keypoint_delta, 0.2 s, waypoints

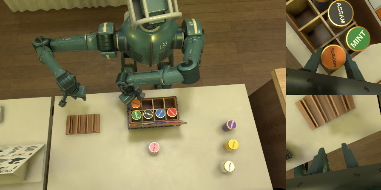R -332 1014 372, 0 100 0, -99 0 16, 40. L -43 1069 356, 24 94 -24, -70 0 -72, 51. Base. Camera 1929, 0 93 36, 100 0 0

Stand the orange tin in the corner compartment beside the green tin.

R500500500 L500500500493500493507500507 B500500500
